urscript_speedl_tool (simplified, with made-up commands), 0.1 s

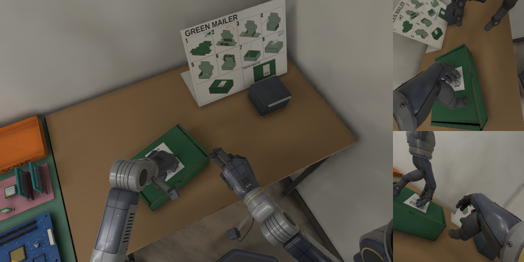R 61 731 276, -38 71 60, -38 -71 60, 60, tips 15 9 124, 24 84 125, 6 84 125, -10 40 66, -22 39 59. L -99 786 260, -7 99 -10, -50 -13 -86, 55, tips 15 -12 124, 21 -82 125, 4 -82 125, -12 -82 122, -28 -84 110. Base. Camera 883, -1 88 47, 100 1 0

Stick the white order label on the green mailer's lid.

right: speedl(in_tool([0.000, 0.000, 0.000, 0.00, 0.00, 0.00]), a=5)
right: rq_move(96)
right: set_thumb([0.000, 0.000, 0.000])
right: set_index([0.000, 0.000, 0.000])
right: set_middle([0.000, 0.000, 0.000])
right: set_ring([0.000, 0.000, 0.000])
right: set_little([0.000, 0.000, 0.000])
left: speedl(in_tool([-0.008, 0.039, -0.095, 0.00, 0.00, 0.00]), a=5)
left: rq_move(107)
left: set_thumb([0.000, 0.000, 0.000])
left: set_index([0.000, 0.000, 0.000])
left: set_middle([0.000, 0.000, 0.000])
left: set_ring([0.000, 0.000, 0.000])
left: set_little([0.000, 0.000, 0.000])
set_base([0.000, 0.000, 0.00])
